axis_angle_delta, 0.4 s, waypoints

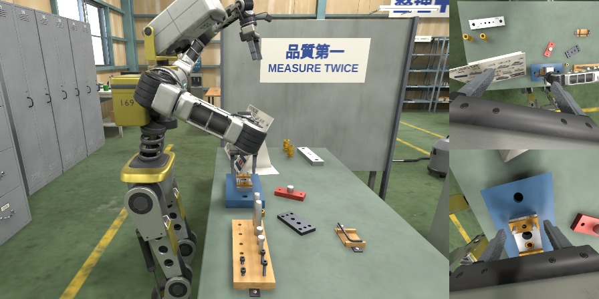R 331 37 81, 0 0 -100, 100 -3 0, 74. L 395 209 520, 28 -9 -96, -30 -96 0, 110. Base. Camera 232 -1042 509, 2 95 -30, 100 -2 0

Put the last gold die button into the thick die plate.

right position: 0.9 -4.0 3.0; rotation: 0.87 0.34 -0.34 0.3; gripper: 4.2
left position: 0.0 0.0 0.0; rotation: -0.33 -0.58 0.75 0.7
base: 0.0 0.0 0.0
